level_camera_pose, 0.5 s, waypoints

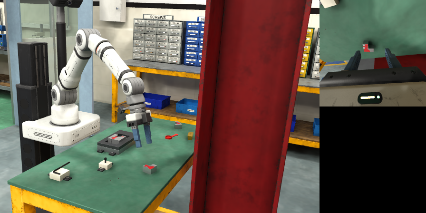R -39 473 1172, 23 94 -25, 53 9 85, 62. Base. Camera 573, 1 27 96, 100 -5 0
R490618543523594475553509585062 B500500500

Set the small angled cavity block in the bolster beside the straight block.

R500624530501600499554500584062
